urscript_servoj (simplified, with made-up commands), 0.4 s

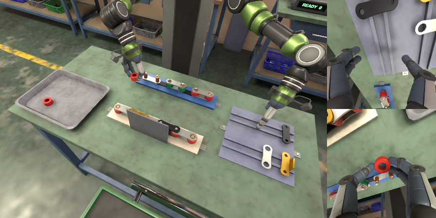R joints 2 -25 115 35 -69 116, 336 -169 941, 0 0 -100, -57 -82 0, 28, tips 0 -22 145, 12 23 146, -12 22 146. L joints 33 -6 93 37 -72 109, 424 367 905, -1 0 -100, 85 -52 -1, 94, tips 0 56 146, 12 -55 147, -12 -55 147. Torso joints 816. Base. Camera 884 43 1439, -62 -9 -78, -18 98 2
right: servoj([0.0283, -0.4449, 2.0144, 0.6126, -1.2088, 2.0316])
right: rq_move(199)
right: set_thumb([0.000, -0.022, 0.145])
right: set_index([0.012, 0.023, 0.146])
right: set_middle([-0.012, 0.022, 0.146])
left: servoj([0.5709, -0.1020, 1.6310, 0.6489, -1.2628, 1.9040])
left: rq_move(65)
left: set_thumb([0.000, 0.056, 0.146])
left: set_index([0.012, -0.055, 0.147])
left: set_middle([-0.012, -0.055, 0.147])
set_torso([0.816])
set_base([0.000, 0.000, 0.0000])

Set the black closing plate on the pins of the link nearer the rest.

right: servoj([-0.4310, -0.5761, 2.1211, 0.4087, -0.9599, 2.4719])
right: rq_move(228)
right: set_thumb([0.000, -0.014, 0.142])
right: set_index([0.012, 0.015, 0.145])
right: set_middle([-0.012, 0.016, 0.145])
left: servoj([0.6690, 0.0473, 1.4514, 0.5956, -1.1193, 2.0629])
left: rq_move(64)
set_base([0.000, 0.000, -0.0001])
